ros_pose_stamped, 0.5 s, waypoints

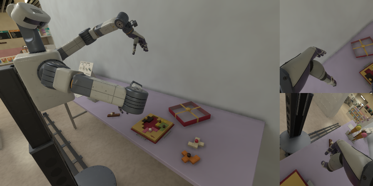R 396 -137 93, 0 -1 -100, -48 88 -1, 13, tips 15 27 124, 15 67 126, 6 43 74, -10 40 66, -22 39 60. L 608 -122 483, 0 0 -100, -100 0 0, 96, tips 15 12 123, 21 -106 124, 4 -106 125, -13 -107 122, -28 -104 102. Base. Camera 16 -871 622, 53 73 -43, 77 -63 -11
right_pose: {position: {x: 0.3957, y: -0.1367, z: 0.0927}, orientation: {x: 0.250, y: -0.968, z: 0.004, w: 0.000}}
right_gripper: {position: 0.0133}
right_thumb: {thumb_x: 0.0149, thumb_y: 0.0271, thumb_z: 0.1243}
right_index: {index_x: 0.0147, index_y: 0.0673, index_z: 0.1259}
right_middle: {middle_x: 0.0064, middle_y: 0.0434, middle_z: 0.0737}
right_ring: {ring_x: -0.0100, ring_y: 0.0400, ring_z: 0.0658}
right_little: {little_x: -0.0216, little_y: 0.0387, little_z: 0.0600}
left_pose: {position: {x: 0.6079, y: -0.1216, z: 0.4828}, orientation: {x: -0.708, y: 0.707, z: 0.001, w: 0.000}}
left_gripper: {position: 0.0960}
left_thumb: {thumb_x: 0.0151, thumb_y: 0.0120, thumb_z: 0.1231}
left_index: {index_x: 0.0211, index_y: -0.1056, index_z: 0.1242}
left_middle: {middle_x: 0.0040, middle_y: -0.1062, middle_z: 0.1253}
left_ring: {ring_x: -0.0125, ring_y: -0.1069, ring_z: 0.1215}
left_little: {little_x: -0.0281, little_y: -0.1044, little_z: 0.1022}
base: {forward: 0.0000, left: 0.0000, turn_left: 0.000}

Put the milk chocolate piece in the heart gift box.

right_pose: {position: {x: 0.3617, y: 0.0126, z: 0.0641}, orientation: {x: 0.440, y: -0.898, z: 0.002, w: 0.001}}
right_thumb: {thumb_x: 0.0150, thumb_y: 0.0264, thumb_z: 0.1244}
right_index: {index_x: 0.0146, index_y: 0.0669, index_z: 0.1258}
right_middle: {middle_x: 0.0061, middle_y: 0.0436, middle_z: 0.0731}
right_ring: {ring_x: -0.0101, ring_y: 0.0401, ring_z: 0.0653}
right_little: {little_x: -0.0213, little_y: 0.0386, little_z: 0.0600}
left_pose: {position: {x: 0.6079, y: -0.1215, z: 0.4833}, orientation: {x: -0.707, y: 0.707, z: 0.000, w: 0.000}}
left_thumb: {thumb_x: 0.0150, thumb_y: 0.0120, thumb_z: 0.1231}
base: {forward: -0.0001, left: 0.0001, turn_left: 0.000}
